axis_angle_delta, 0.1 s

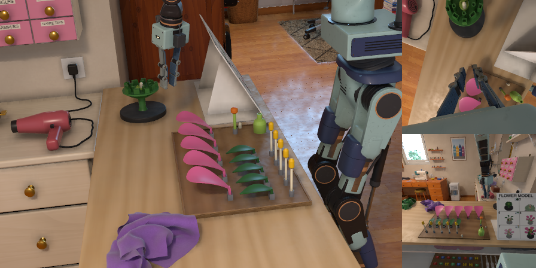R 628 96 959, 12 -15 -98, -81 -59 -1, 22. Base. Camera 650 1708 1527, -6 -90 -42, -99 10 -7

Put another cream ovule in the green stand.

position: -5.8 2.2 0.0; rotation: -0.01 0.03 -1.00 14.5
base: 0.0 0.0 0.0
